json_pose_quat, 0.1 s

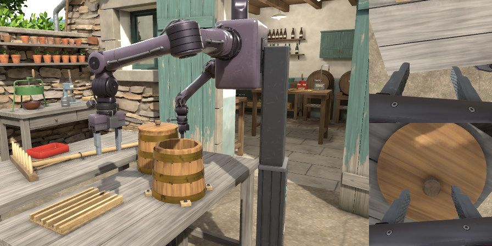R 507 -439 85, 0 0 -100, 37 -93 0, 64. L 371 524 311, 0 -1 -100, -39 -92 0, 64. Base. Camera -246 1355 594, 37 -91 -19, -93 -38 -1
{"right": {"position": [0.507, -0.439, 0.085], "rotation": [0.001, -0.982, -0.190, 0.000], "gripper": 0.064}, "left": {"position": [0.371, 0.524, 0.311], "rotation": [0.002, 0.980, -0.198, 0.003], "gripper": 0.064}, "base": [0.000, 0.000, 0.000]}

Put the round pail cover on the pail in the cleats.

{"left": {"position": [0.372, 0.528, 0.312], "rotation": [-0.001, 0.981, -0.193, 0.000]}}
